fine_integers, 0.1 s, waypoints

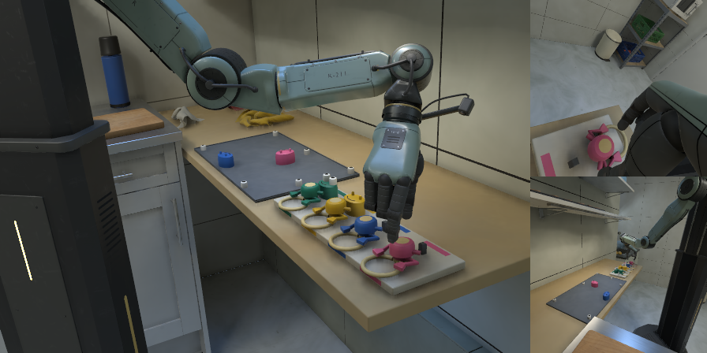R 40 -582 90, 4 1 -100, -97 22 -4, 41, tips 19 15 149, 20 98 150, 8 52 89, -13 48 80. Base. Camera -778 -619 493, 89 29 -36, 28 -96 -8
3995,-58238,9027,-19400,24231,-330,4061,1935,1534,14872,1951,9764,14997,832,5247,8893,-1325,4815,7961,0,0,0

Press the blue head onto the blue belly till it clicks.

6482,-56540,9931,-21962,21903,-174,4320,1910,1337,14869,1953,9948,14994,834,5279,8863,-1330,4839,7899,-108,1,0
